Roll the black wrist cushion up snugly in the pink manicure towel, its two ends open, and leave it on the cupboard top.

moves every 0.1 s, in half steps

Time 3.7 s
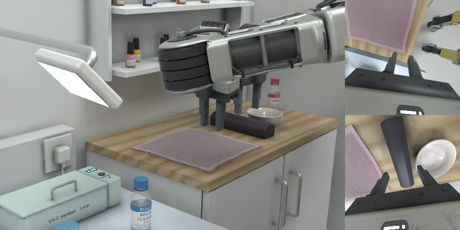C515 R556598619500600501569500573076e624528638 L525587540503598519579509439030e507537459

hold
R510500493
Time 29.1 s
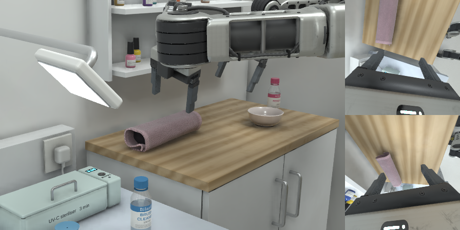C515 R543575604464593495576526441095e628522639 L502575551496593536576526441095e505527459

L500500500
hold
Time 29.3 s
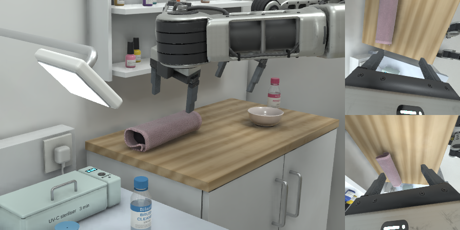C515 R543575604464593495576526441095e628522639 L502575551496593536576526441095e505527459

hold
hold
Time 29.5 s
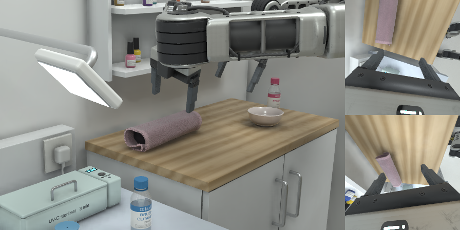C515 R543575604464593495576526441095e628522639 L502575551496593536576526441095e505527459

hold
hold
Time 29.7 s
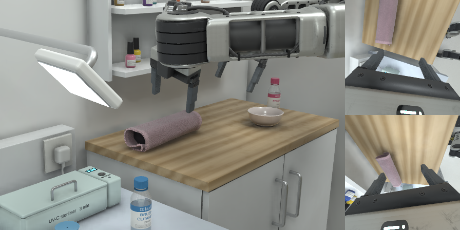C515 R543575604464593495576526441095e628522639 L502575551496593536576526441095e505527459

hold
hold
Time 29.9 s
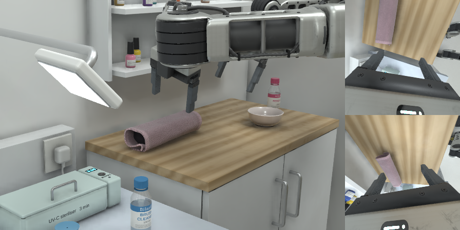C515 R543575604464593495576526441095e628522639 L502575551496593536576526441095e505527459

done
